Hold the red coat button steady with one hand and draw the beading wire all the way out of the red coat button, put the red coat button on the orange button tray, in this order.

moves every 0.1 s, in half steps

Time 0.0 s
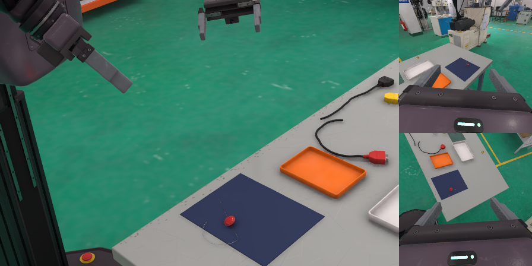C532 R463603451565576500533472410110e354565417 L508627550496527404401512508110e443621651

R497500501500500500460 L497498501500500500460
R502510504502500501460 L496506491502498501460
R510526506503502499460e513500494 L493518477506496502460
R516544508504502500460e527516484 L492530464511494502500
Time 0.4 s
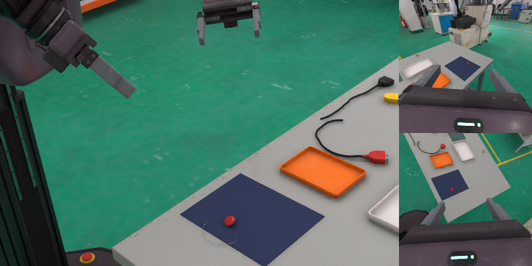C532 R464606451565576500532473409093e355564416 L507629548497529404401511507110e443622650

R521556511506502502460e532514483 L490538453512492503500
R525562513507502500460 L489542446514492504460
R530572517507502500473 L488550438517490504460
R533582519509502501500 L486558432518488505460
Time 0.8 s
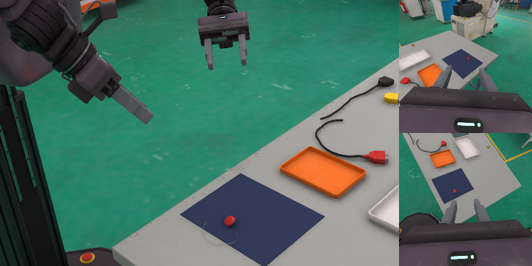C532 R472622455564577504531479407038e363563414 L505641534502541409400507501053e448622649

R537586521512504500500 L484560428520486506460e540526466
R537588521510504499500 L485562427520486506472e541542450
R535588520509502501500 L486560425520488506500e540548440
R535588520511502502500 L483560425520488506500e540550430
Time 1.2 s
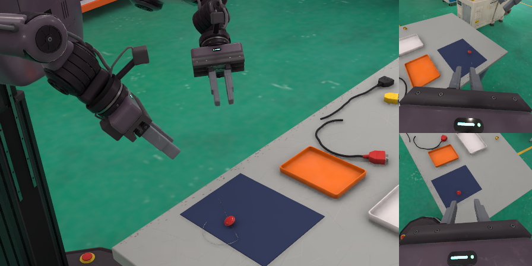C532 R479640459563577507529485406038e379556414 L503653519508553416400503493018e456630639

R538588519510504499500 L483562425520488506500e535552423
R537588521510504499500 L482562427522486507500e532550416
R537586521510502499500 L482560427523486505500e527544413
R538584519510502499500 L484558428521488504500e523538412
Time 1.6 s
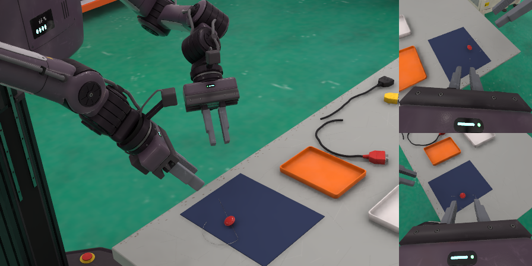C532 R488660463563577512527493404038e400560414 L499667503513566426401501483018e463641621

R533580519509502501500 L485554434518490505500e518532416
R530570517509502501500e574532521 L486548444516490505500
R523550512e567508529 L488534459512492503500
R515532510503500499500e558492532 L493520474508494503500
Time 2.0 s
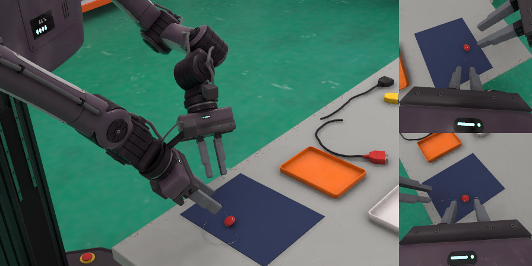C532 R495677467562577516525499403038e416566418 L496679489516576437403500476018e465646605

R507514504e534490521 L495510490
Re514496511
hold
hold
hold
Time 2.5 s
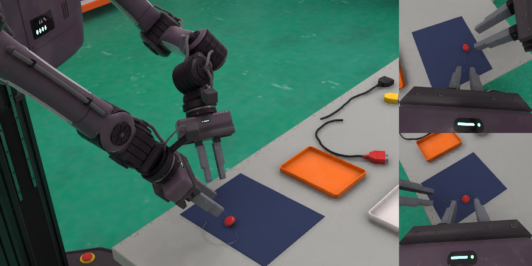C532 R496678467562577516525500403038e420564421 L496680488516577438403500475018e465647603

hold
R499498502 L499498502
R498498503
hold
hold
L499498502
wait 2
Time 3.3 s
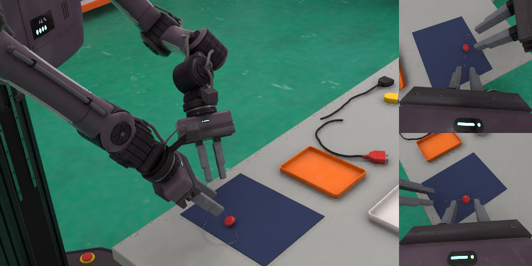C532 R496678467562577516525500403038e420564421 L496680488516576438403500475018e466647603

L499496502
R499496502e494506498 Le506510494
Re489508498 Le509520489
Re488510500 Le512524489
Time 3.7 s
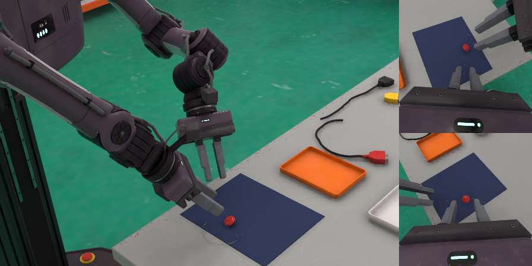C532 R496678467562577516525500403038e419565421 L496679488516576438403500475018e466649602

Re487510501 Le513526487
Re486512500 Le515528484
Re483514501 Le516530482
Re481516500 Le519530481
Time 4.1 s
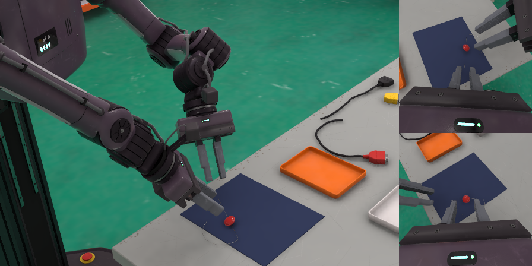C532 R496678467562577516525500403038e415568421 L496679488516576437403500475018e469655599

Re480516502 Le520528480
Re482516503 Le520528480
Re482518503 Le522526481
Re483518504 Le522522481
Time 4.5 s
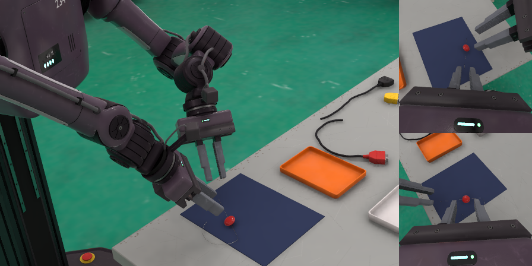C532 R496678467562577516525500403038e410571421 L496679488516576437403500475018e473662596

Re486516503 Le518518483
R499500502e489514502 L499500502e514514485
Re493512503 Le512512489
hold
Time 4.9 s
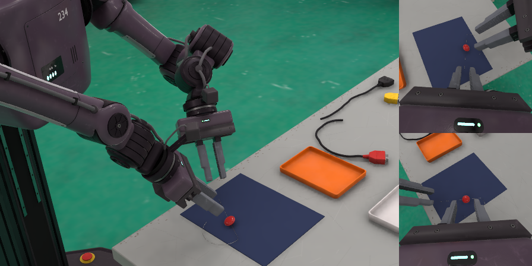C532 R496678467562577516525500403038e407574422 L496679488516576438403500475018e477665593

hold
R497500501
hold
hold
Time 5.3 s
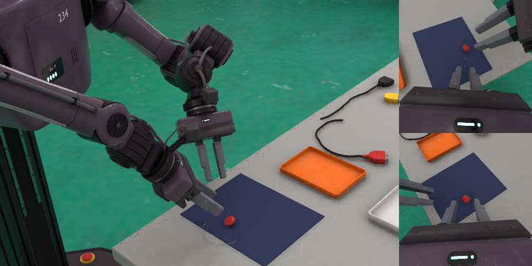C532 R496678467562577516525500403038e406574422 L496679488516576438403500475018e477665592

hold
R513516506e517524496
R525532509501500498500e532542494
R531542510e543540499 L499500502
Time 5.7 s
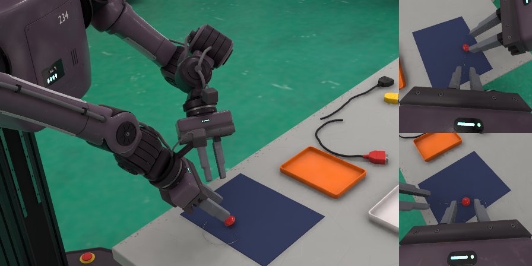C532 R500683468563576516525500403038e410579421 L496679488516576438403500475018e477666592

R530538509500498500500
R518530509500498500500
R507518507
hold
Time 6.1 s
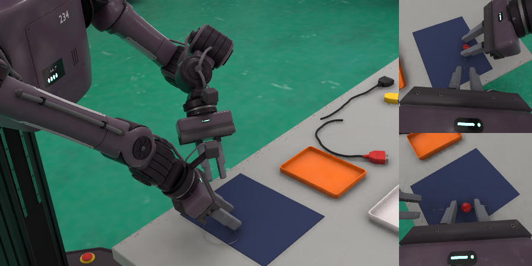C532 R504689469562576517526500403038e417584422 L496680488516576438403500475018e477666592

hold
hold
R500500500500500500477
hold
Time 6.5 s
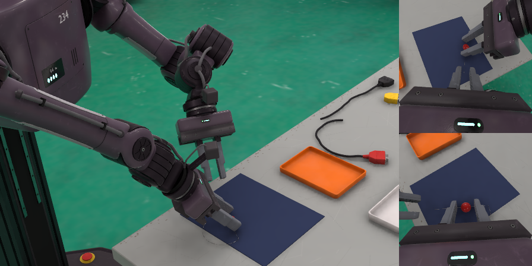C532 R504689469562576517526500403038e417584422 L496680488516576438403500475018e477666592

hold
hold
hold
hold
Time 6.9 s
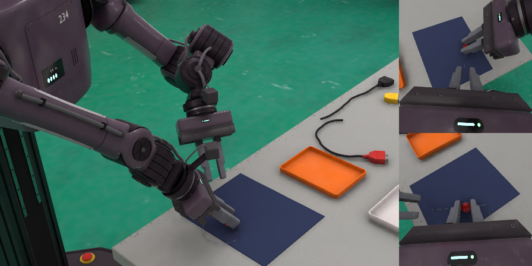C532 R504689469562576517526500403022e417584422 L496680488516576438403500475018e477666592

R499494502
R499486502500500500492
R497484501
hold
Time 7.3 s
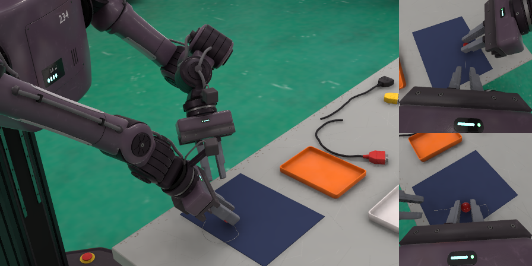C532 R504687469562576517526500403022e416583422 L496680488516576438403500475018e477666592

R499498502
R499500502
hold
L498500499
L501510491501498498500e508494503
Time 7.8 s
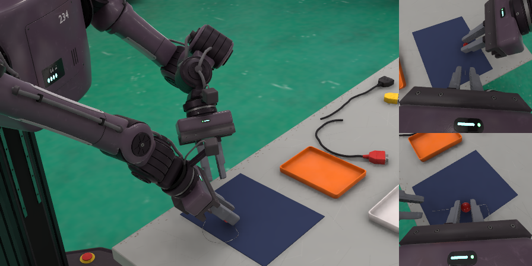C532 R504687469562576517526500403022e416583422 L496680488516576438403500475018e477666592

L505522482501496498500e513488506
L506528475500496500500e511488505
L507530474500496500500e509490501
L506526480498496499500e503498499
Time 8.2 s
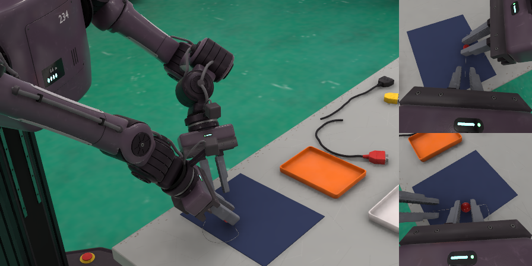C532 R504687469562576517526500403022e416583422 L497685483518577439404500473018e479663593

L503520488
L500514493
L500508496
hold
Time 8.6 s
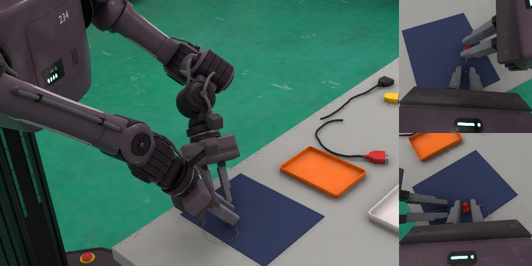C532 R504687469562576517526500403022e416583422 L498689480519576438404500471018e479664593

hold
L499498502500500500482
hold
hold
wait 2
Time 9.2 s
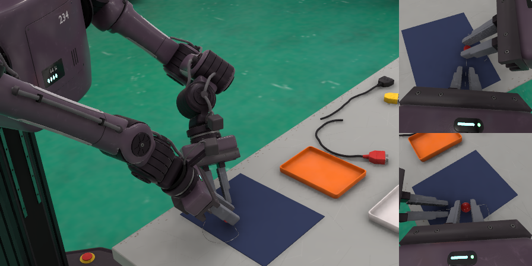C532 R504687469562576517526500403022e416583422 L498690480519576438404500471006e479664593

hold
hold
hold
L494498513
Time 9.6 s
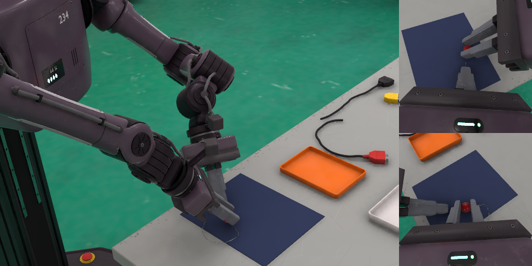C532 R504687469562576517526500403022e416583422 L498690480519576438404500471000e479664593

L490498527
L490496534
L494496536
L497496538
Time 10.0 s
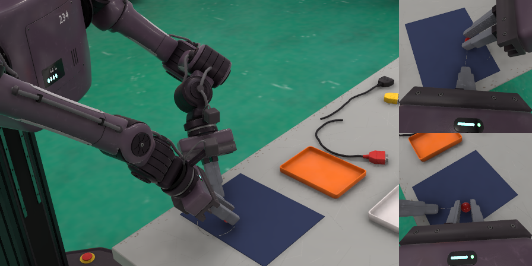C532 R503687469562576517526500403022e416583422 L497689487519576438404500471000e478664599

L500496538
L506496539502498501500
L510496540
L516496539
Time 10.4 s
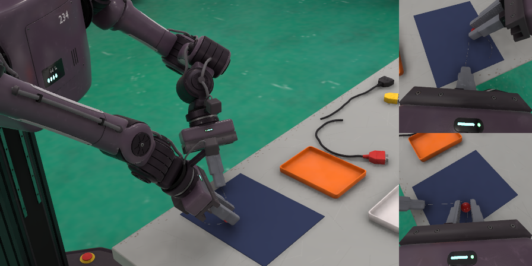C532 R504687469562576517526500403022e416583422 L498689495519577439405500470000e477663606

L520494539
L523496538
L529494537502498501500
L531494537
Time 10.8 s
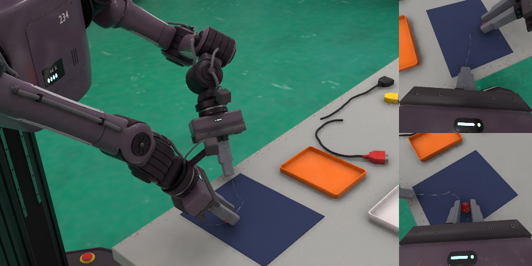C532 R504687469562576517526500403022e416583422 L504688503519577440405500470000e477660614

L532494535e497490519
L534496536503498499500e496492517
L534496536
L535496534
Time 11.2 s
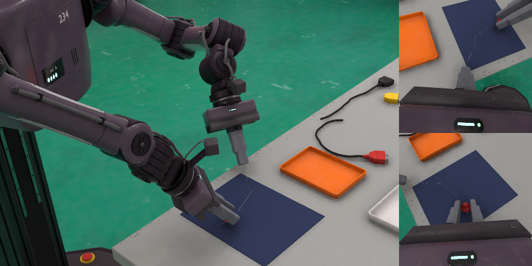C532 R504687469562576517526500403022e416583422 L512687511520578441405500469000e476657618

L535496534500498500500
L535494534502498501500
L532496528502498501500
L523506498498496499500
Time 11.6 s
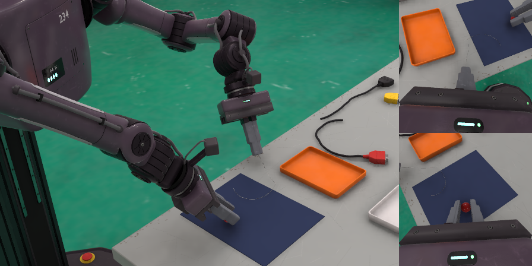C532 R504687469562576517526500403022e416583422 L520686518520579442405500468000e476654622

L511516471498494499500
L501518472498494499500
L499516487
L497510498
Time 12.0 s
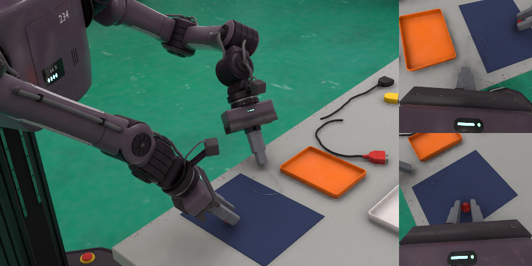C532 R504687469562576517526500403022e416583422 L522690513522578441407500464000e476657619

hold
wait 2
L497500501500500500522
hold
hold
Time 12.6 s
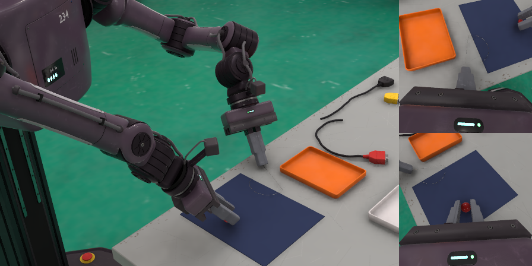C532 R504687469562576517526500403022e416583422 L522690513523577441407500464000e476657619

hold
hold
hold
R500494500 L499492502
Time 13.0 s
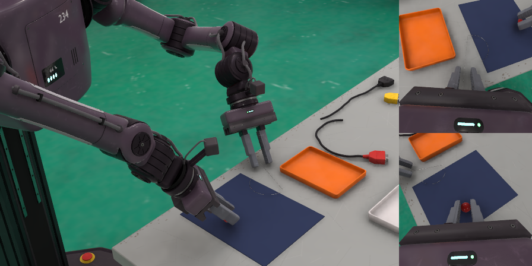C532 R504687469562576517526500403022e416583422 L521690513523578441407500464022e476657619

R500484500 L498474506
R497472501 L494452517500500500538
R496464502e483492496 L484440533e517456530
R497462501e479502489 L478438545e514434552
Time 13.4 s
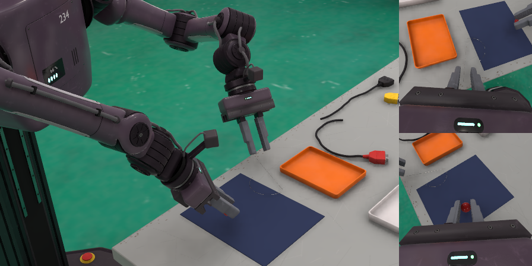C532 R504682469562576517526500403022e413580422 L520682517522578441407500464022e478651623

R497464501e480502490 L478444553e501436558
R498468499e486496496 L482456548500500500500e492444550
R500476500 L485468535e492458535
R500486500 L489482521e494476520
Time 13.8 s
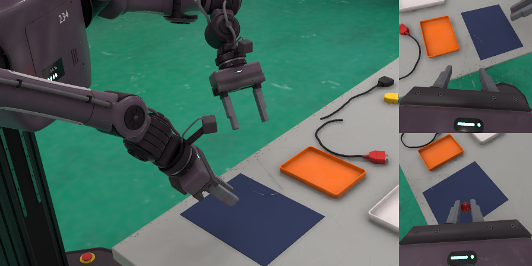C532 R503676469562576517526500403022e409580420 L516672527523578441407500464060e477639634

R500492500 L495492508
hold
hold
hold
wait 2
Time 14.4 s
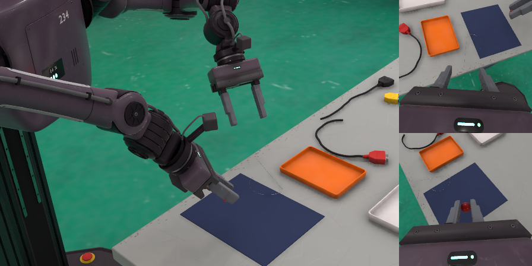C532 R504675469562576517526500403022e409579420 L516671528523578441407500464060e477637636

R496500500
hold
hold
hold
L497498501 B503502503
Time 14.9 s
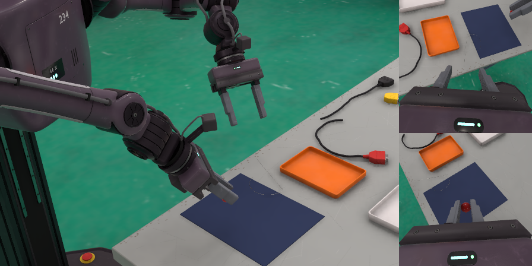C532 R503675469562576517526500403022e409579420 L516671528523578441407500464060e477638636

B511508510
B522516521
B532523530
L507504504 B539529537
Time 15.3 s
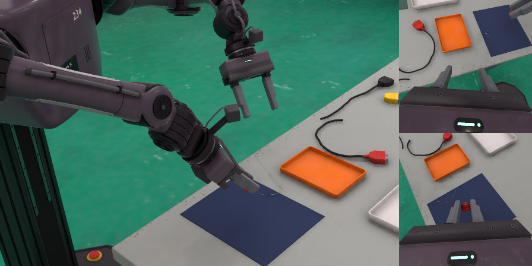C532 R517675478561576521532501405022e427580424 L526671538526578443409500459060e482638643

B542532540
B541531540
B536528535
B529522528
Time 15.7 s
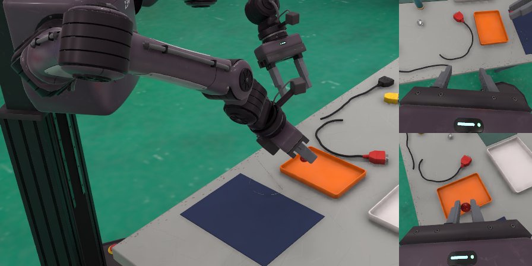C532 R547675501558577528543500410022e461579436 L548671561532578446414500448060e490637660

B519514519
B508506509
hold
R493496496
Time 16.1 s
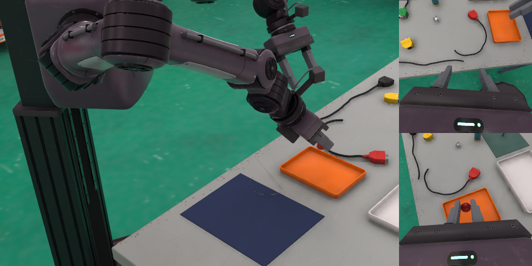C532 R554675508557576530546500411022e471579440 L553671568534578447416500445060e492637665

hold
hold
hold
hold
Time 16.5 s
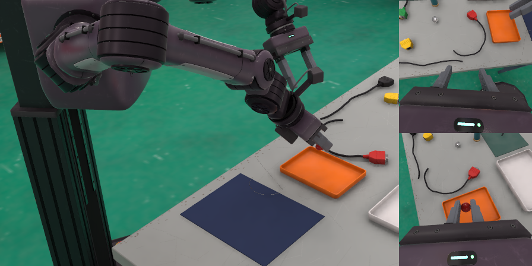C532 R553675508557576530546500411022e471579440 L553671568534578447416500445060e492638665

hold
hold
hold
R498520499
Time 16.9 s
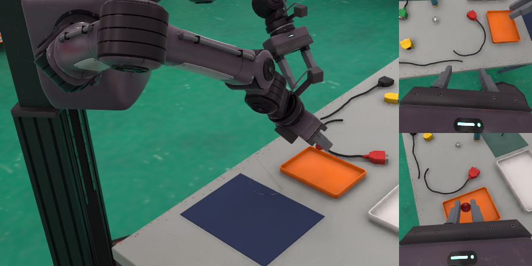C532 R553675508557576530546500411022e471579440 L553671568534578447416500445060e492638665

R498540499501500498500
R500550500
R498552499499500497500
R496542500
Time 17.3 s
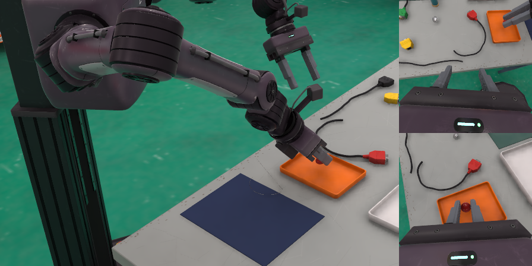C532 R554684508558576530546500411022e476584441 L553671568534578447416500445060e492638665

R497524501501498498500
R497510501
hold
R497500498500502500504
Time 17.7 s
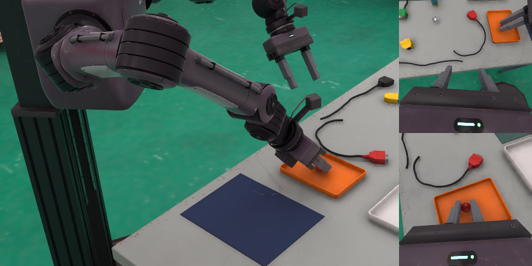C532 R553689508558575531547500412021e477587441 L553671568534578447416500445060e492638665

hold
hold
hold
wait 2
R497500501500500500515
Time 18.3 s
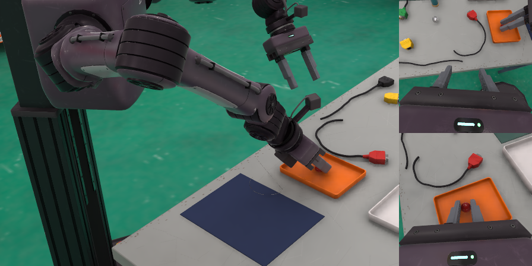C532 R553689508559575530546500411021e477587441 L553671568534578447416500445060e492638665

hold
hold
hold
R497488498
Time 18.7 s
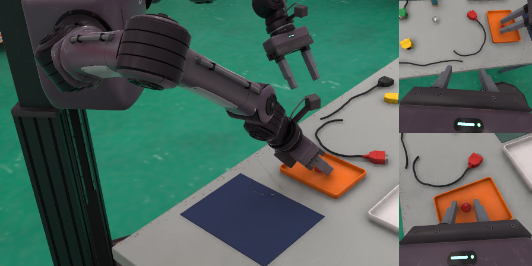C532 R553689508558575530546500411036e477587441 L553671568534578447416500445060e492638665

R493470496
R482454491500500500523
R467442484
R456440477
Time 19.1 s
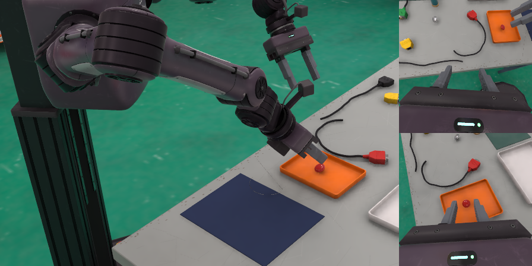C532 R548678505558575530546500411036e470582437 L553671568534578447416500445060e492638665

R449444472e425492464
R454456475
R466470483
R479482489
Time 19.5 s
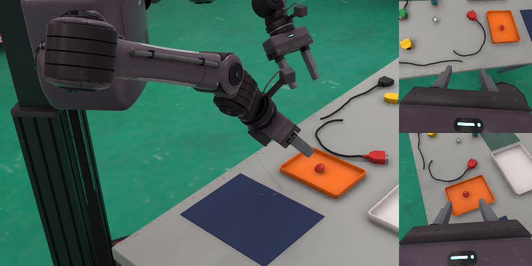C532 R539670500559575530546500411059e454581431 L553671568534578447416500445060e492638665

hold
hold
hold
hold
